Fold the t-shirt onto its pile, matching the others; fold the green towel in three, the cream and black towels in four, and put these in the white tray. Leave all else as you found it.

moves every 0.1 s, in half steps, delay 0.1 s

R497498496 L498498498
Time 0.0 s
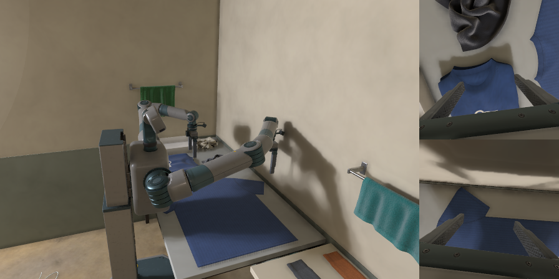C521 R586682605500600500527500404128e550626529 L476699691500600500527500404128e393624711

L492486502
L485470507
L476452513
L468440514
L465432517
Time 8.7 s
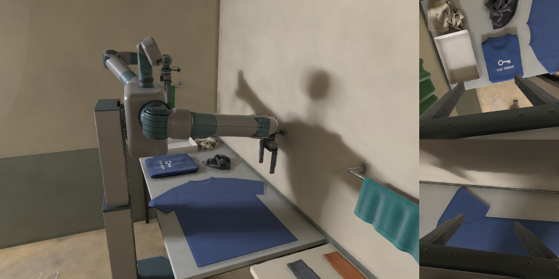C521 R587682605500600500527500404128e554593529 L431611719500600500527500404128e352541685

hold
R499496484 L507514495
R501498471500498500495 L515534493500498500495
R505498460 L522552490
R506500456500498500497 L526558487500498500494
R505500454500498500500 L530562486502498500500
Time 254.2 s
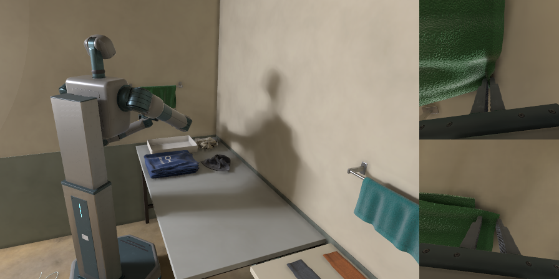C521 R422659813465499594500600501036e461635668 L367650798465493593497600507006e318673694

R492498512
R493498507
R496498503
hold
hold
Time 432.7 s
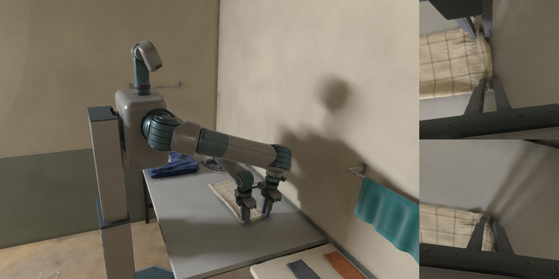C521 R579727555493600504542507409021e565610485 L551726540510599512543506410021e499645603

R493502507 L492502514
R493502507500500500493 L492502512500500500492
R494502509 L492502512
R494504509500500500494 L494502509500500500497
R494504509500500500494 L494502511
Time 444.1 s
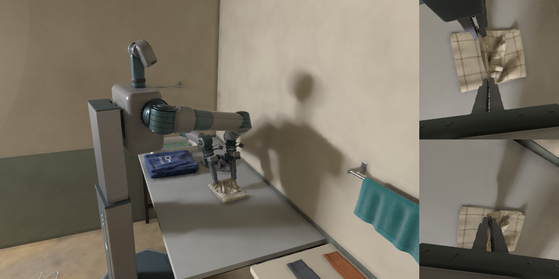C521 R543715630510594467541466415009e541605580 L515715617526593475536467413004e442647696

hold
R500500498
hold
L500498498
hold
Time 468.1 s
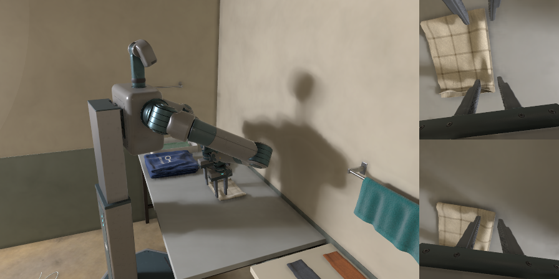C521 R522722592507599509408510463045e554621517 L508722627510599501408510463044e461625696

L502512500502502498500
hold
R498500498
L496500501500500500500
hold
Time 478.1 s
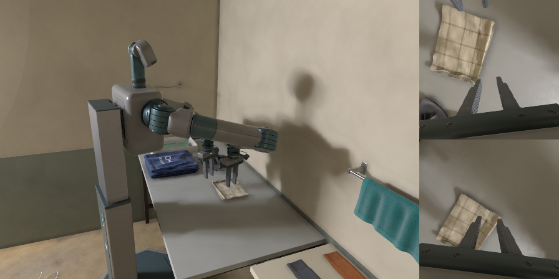C521 R537703593499600501427500432040e559603517 L504706622505600500430504428038e462622696

R549492513500454498503 L506494478499452496500
R547496513500452500500 L509496474499452496500
R545500514500450500500 L515498471497452496500
R543502514500448502500 L522500465499452494500
R541506514500448502500 L527500462499454494500
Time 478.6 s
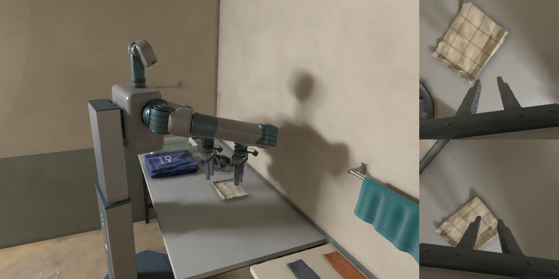C521 R547702596499600500452499412043e559600519 L506706618507600502457505410041e464626692

R537508513500450502500e501494518 L531502458499456494500
R533508512502452502500 L534502455497456494503
R526508509502454502500 L536502454497458494500
R520510508500456502500 L536502452497460494500
R514512508500458502500 L536502454499464494500e526516446
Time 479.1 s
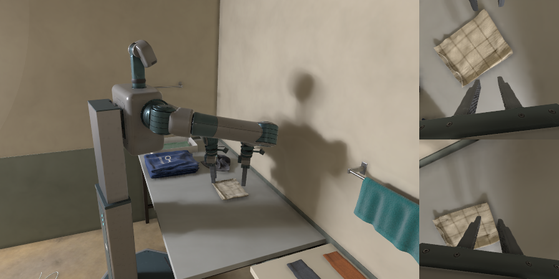C521 R555704598497600500485500401043e560599522 L513706610510599504488505401044e468632683

R509512506502462502500 L534506457499466496500
R505514507504464501500 L534508457501468496500
R503516506504468501500 L536512456501468496500
R502520508506470501500 L538514456501470496500
R502522508506474501500 L539516458501472496500
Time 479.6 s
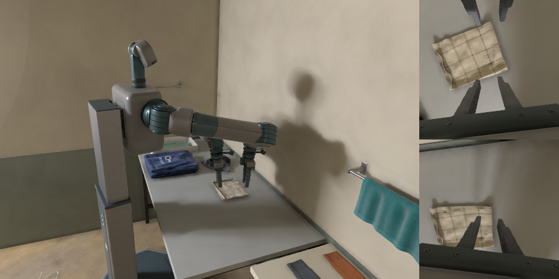C521 R557707600495600501512501401043e559601523 L520708601511599506512505401044e474636671

R499522506504476501500 L537518458501476496500
R497520507504478501500 L533516461502478498500
R497514505502484502500 L523512471502484498500
R496506503
hold
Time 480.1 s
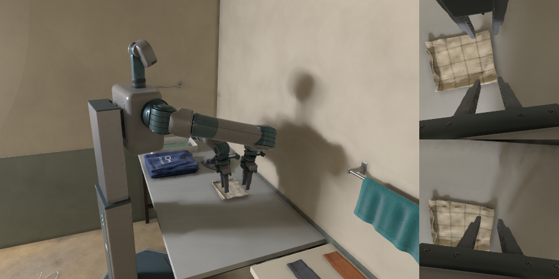C521 R558712601493600503528505404043e559604524 L528712593511599509529506404044e477639659

hold
hold
L498498500
R498500500500500500503 L498500500
R498512500 L498512500
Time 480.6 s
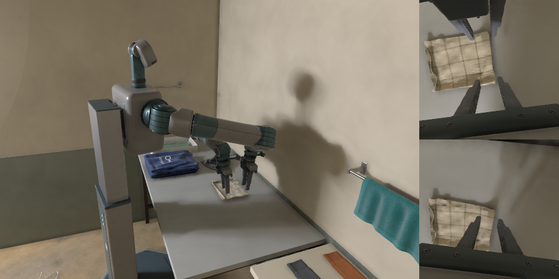C521 R557712601493600503529505405043e559604524 L529712592512599510530506405044e478640658

R498526500 L498526502
R496544501 L498544502e491514496
R496556503 L496554503e489520494
R496556503 L496556503498500498500e489522494
R498548502502500498500 L496548503
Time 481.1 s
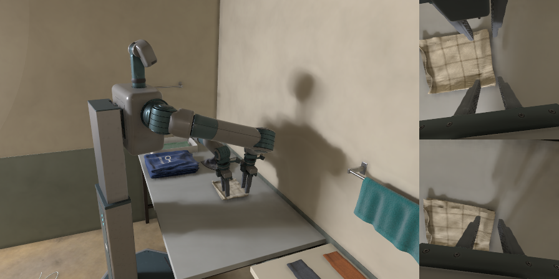C521 R557718601493600503529505405046e558608525 L529718592512599510530506405044e477642657

R498530500 L498532502
hold
hold
R496500501 L496500501500500500500
hold
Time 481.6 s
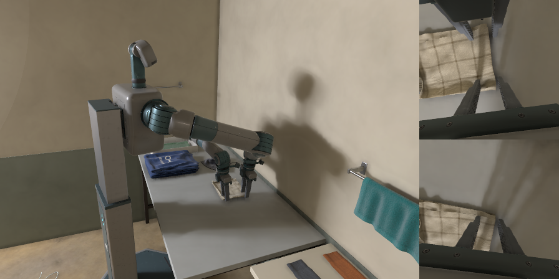C521 R558725601494600504529506405046e557612526 L529725592512599509530505405044e475645657

hold
L498498500
R498498500
R498500500 L498500500
R498502500 L498502500
R496504501
R496506501
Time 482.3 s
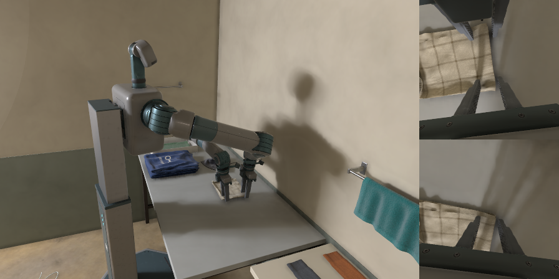C521 R557725601494600504529506405046e557612527 L529725592512599509530505405044e475645657

R496506501 L498500500
R496506501 L498502500
R496506501
R496508501 L498502500
R498506500 L498502500
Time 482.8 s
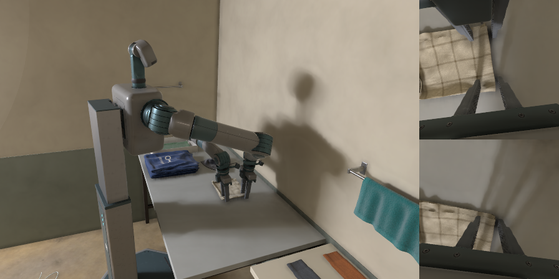C521 R557726601494600504529506405045e557613527 L529726592512599509530505405045e475645656

hold
R498504498 L498502502
R496504501498500500495 L498502502500500500496
R496504503 L499502504
R495504505500500502492 L497502507502500500494
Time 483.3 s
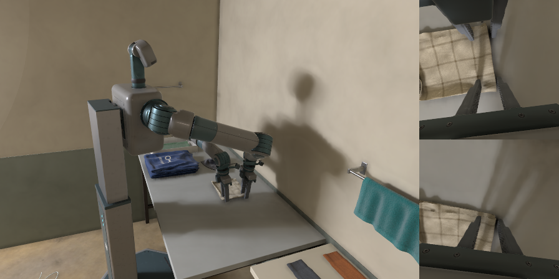C521 R557726602494600505529506405041e557613527 L529726592512599509530505405041e475645656

R495504505 L496502509
R495504505502502502490 L496502509502500502490
R495504507502502502490 L496502511504500501490
R495504507504500501495 L496502511504500501496
R493504507504500501500 L494502511506500501500
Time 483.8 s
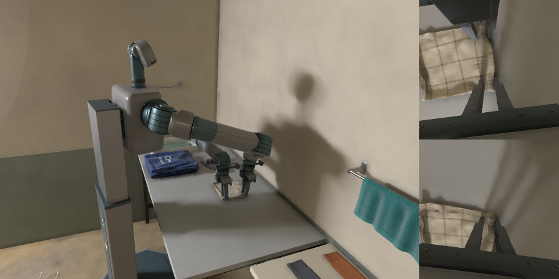C521 R557726603493600506529508405022e556614527 L529726594511599511530507405022e475645656

R493504507507500503491 L494502511507498503491
R494502509509500502500 L494504509509498502500
R496504509511502504496 L494504509511498504496
R494504509515502505500 L494502509517498505500
R496502509520502506494 L494502511520496506494
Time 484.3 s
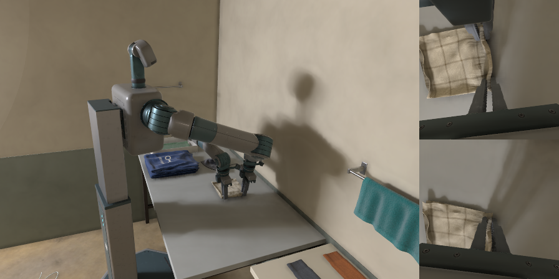C521 R556726605491599512529514405012e556615525 L528726595510598516531513406011e476645655

R496502509517500505494 L492504514517496505494
R495502507511500502495 L492504514511498504500
R497502507504500501495
R497502507500500500495
R497502507500500500500 L494504509
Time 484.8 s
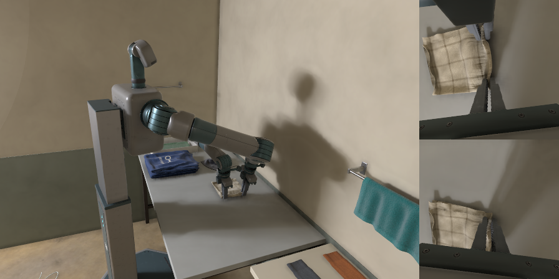C521 R556726606489597520528523407011e556616520 L528726596507597524532521408008e478644650

R497502505
hold
hold
R496488503 L494488509
R497472505 L492474514
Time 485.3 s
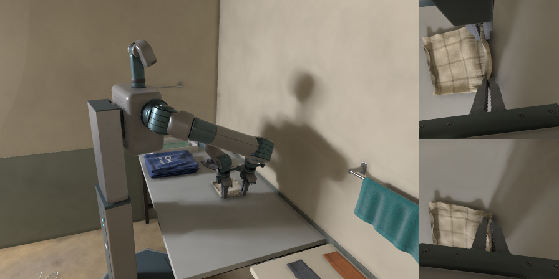C521 R556726606489597520528523407011e556616520 L528726597507597525532521408007e478644650

R496456509498500500500 L493456516500500500500
R494446511 L493446518
R491436516496500499500 L492438520
R490432522 L488434525498500500500
R488426531496500499500 L486428533e501464549
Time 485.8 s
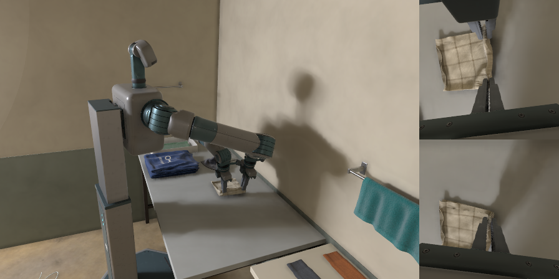C521 R555717608489598519528522406010e557612520 L526717600507597525532521408004e478641655

R485422539 L486422541498500498500e499460557
R483418548496500499500 L483418548496500499500e496458564
R482414552496500499500 L482414552e495454568
R480410557496500499500 L482410552496500499500e501432571
R480408553496500499500 L482408552e503422569
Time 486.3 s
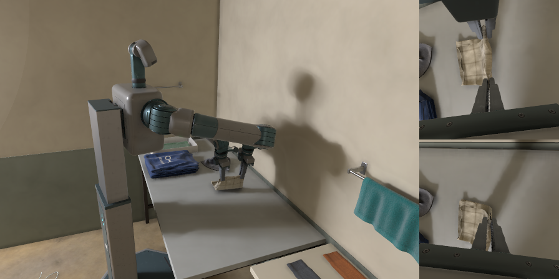C521 R553702617490598517528519406010e559604526 L524701609508597522532519407004e478633667

R483408548496500499500 L483408548496500499500e502416565
R484410542496500499500 L484412544e503410558
R485416538 L487416537e502416551
R486422533 L488422533498500500500
R489430529498500498500 L487430529
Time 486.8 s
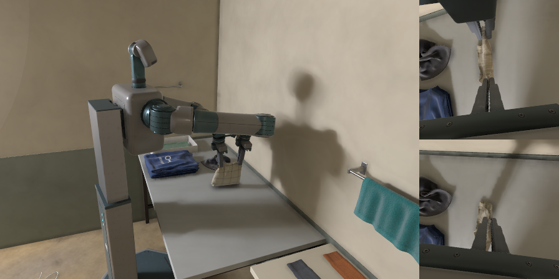C521 R550684626490599514528516405010e559594534 L521684618509598520532516407004e478617679

R488438525 L490438524498500500500
R492444522496500499500 L490444520498502500500e495450527
R491452518 L491452518e497438527
R494466511 L494466511498500500500e499448518
hold
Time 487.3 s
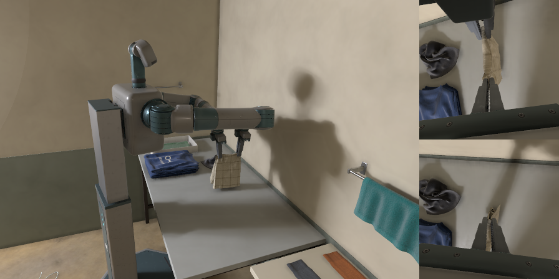C521 R548673631491599512528514405010e559587539 L520672622509598519531515406004e477606686

R496492501
L498496500
hold
hold
hold
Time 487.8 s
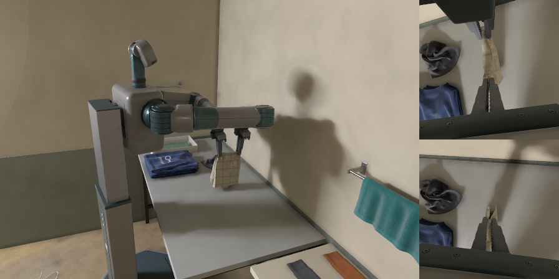C521 R548671631491599512528514405010e559585540 L519671623508598518531515406004e477602687

hold
hold
hold
hold
hold
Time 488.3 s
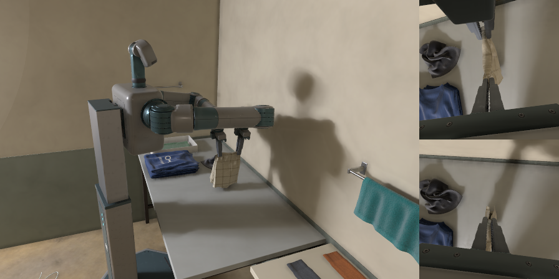C521 R548671631491599512528514405010e559585540 L519671623508598518531515406004e477602687

hold
hold
hold
hold
hold
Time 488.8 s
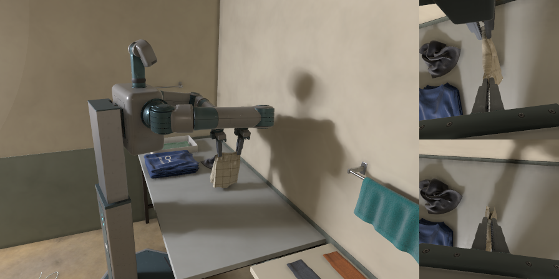C521 R548671631491599512528514405010e559585540 L519671623508598518531515406004e477602687

hold
hold
hold
hold
hold
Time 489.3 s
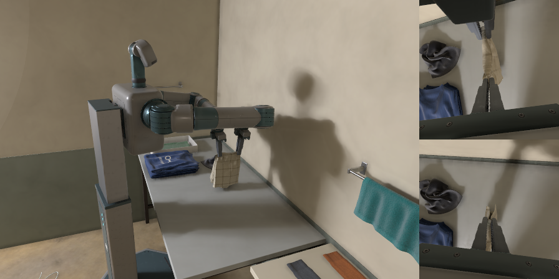C521 R548671631491599512528514405010e559585540 L519671623508598518531515406004e477602687

hold
R501488504502506500500 L500488510502506500500
R506478509504512499500 L502478520504512499500
R509466513506518499500 L504466532506518499500
R511462514508522498500 L505462538506522499500
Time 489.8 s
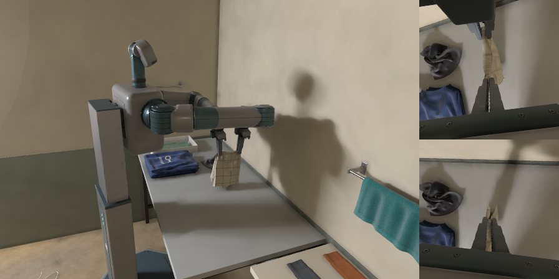C521 R549670632491599513525515404010e559585540 L520669625509598519528516405004e477601687

R514456518510526498500 L508458543508524498500
R514454520510530500500e500474492 L511454549510528498500
R517452523512532500500e500472498 L514452554512532500500
R519450525512536500500e500478498 L516450560512534500500
R519450527512538498500e499480496 L519452566512536500500
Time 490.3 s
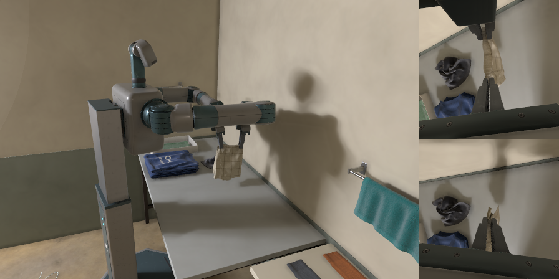C521 R552661636495598521506522403010e559580538 L523661634514596523510522403004e474594693

R517454527514540497500 L519454568512538498500
R517458525514542497500 L521458567514538497500
R515462526514540499500 L523460565514538497500
R513466524512538500500 L522466561514536499500
R512472522512534500500 L521470557512534500500
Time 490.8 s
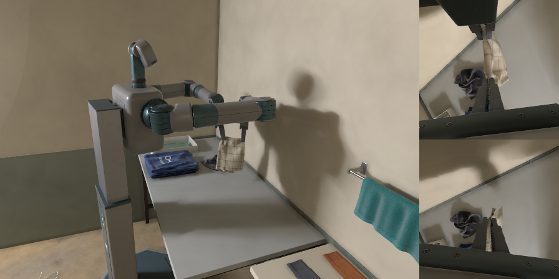C521 R556653641503595530479530407010e559576537 L527653647521594527485530406004e468585700

R510476520510532498500 L520476549510530498500
R510480519510528498500 L519480545508526498500
R507482515508524498500 L516484540508522498500
R505486513508520498500 L512488532508520498500
R502490508506514499500 L508492523
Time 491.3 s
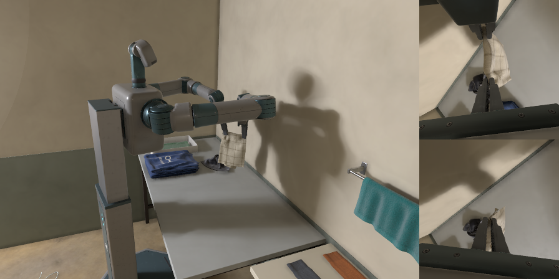C521 R558649645511593535461536415010e559574537 L531649657527592528467536413004e462581705

hold
hold
hold
hold
hold
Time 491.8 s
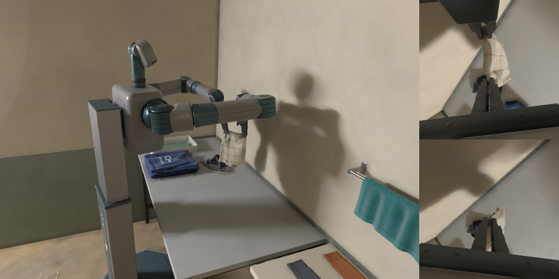C521 R559648646513592536457538418010e559574538 L532648659529592528464538415004e460580707

hold
hold
hold
B501502504
B502505513
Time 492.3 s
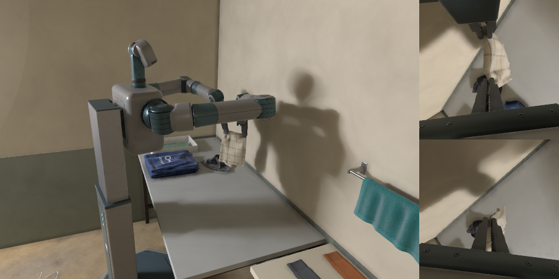C521 R559648646513592536457538418010e559574538 L532648659529592528464538415004e460580707

B504510524
R495500505498500500500 B506515535
B508519545
B509522554
B510525561
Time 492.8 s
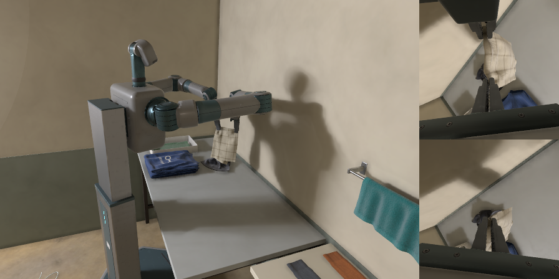C521 R546648672507593537468538413010e559574561 L518648682525592532475538411004e444580718

B511528568
B511530573
B512531576
B512532577
B512532578
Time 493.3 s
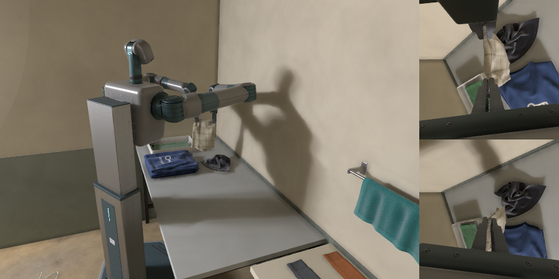C521 R508648722497593538493537408010e551574616 L478648724515592537500538407004e399580738

B511532576
B511530573
R499496496 B511528568
B510525562
B509522554
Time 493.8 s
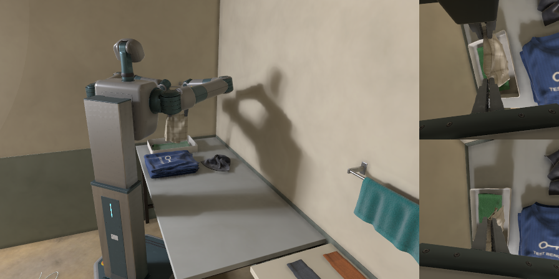C521 R455648761487593535518537409010e526574672 L426648754505592540525537411004e345580746

B507519546
B506515536
B505510526
B503505515
hold
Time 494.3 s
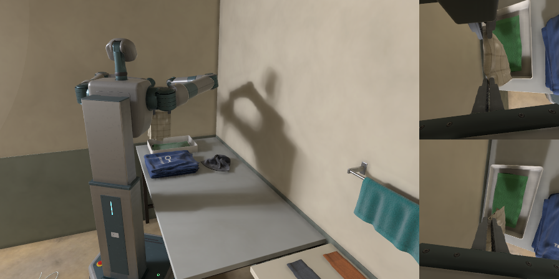C521 R424648775483593533532537413010e504574701 L396648764499592540538537415004e313580743

hold
hold
hold
hold
hold
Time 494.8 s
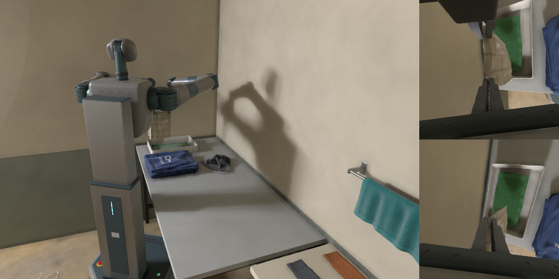C521 R425648774482593533531538413010e504574701 L397648764499592540538538415004e313580743

hold
hold
hold
hold
hold
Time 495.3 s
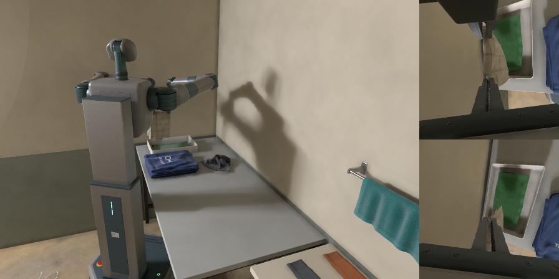C521 R425648775482593533531537413010e504574701 L397648764499592540538538415004e313580743

hold
hold
hold
hold
hold
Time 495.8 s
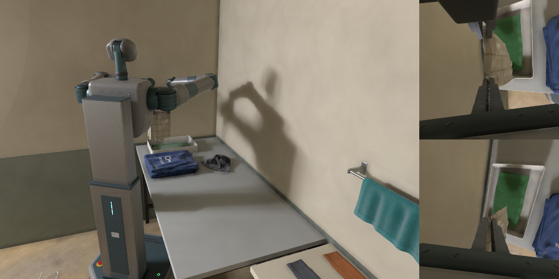C521 R425648775482593533531537413010e504574701 L397648764499592540538538415004e313580743

hold
hold
hold
hold
hold
